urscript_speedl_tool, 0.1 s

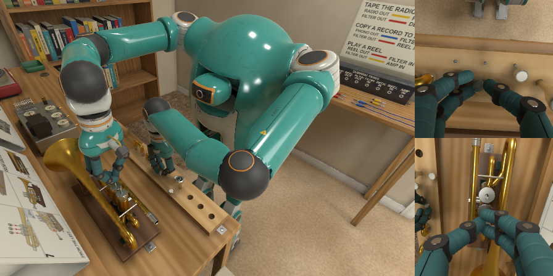R -201 412 355, -1 100 0, -58 0 -81, 0, tips 0 -6 145, 12 3 146, -12 3 146. L -113 555 500, 0 100 1, 73 1 -68, 10, tips 0 7 145, 12 -21 147, -12 -18 149. Base. Camera 1397, 4 63 77, 100 -6 0

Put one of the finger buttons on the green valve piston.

speedl(in_tool([0.000, 0.000, 0.000, 0.00, 0.00, 0.00]), a=5) # right
rq_move(255) # right
set_thumb([0.000, 0.000, 0.000]) # right
set_index([0.000, 0.000, 0.000]) # right
set_middle([0.000, 0.000, 0.000]) # right
speedl(in_tool([0.000, 0.000, 0.000, 0.00, 0.00, 0.00]), a=5) # left
rq_move(255) # left
set_thumb([0.000, 0.000, 0.000]) # left
set_index([0.000, 0.000, 0.000]) # left
set_middle([0.000, 0.000, 0.000]) # left
set_base([0.000, 0.000, 0.00])
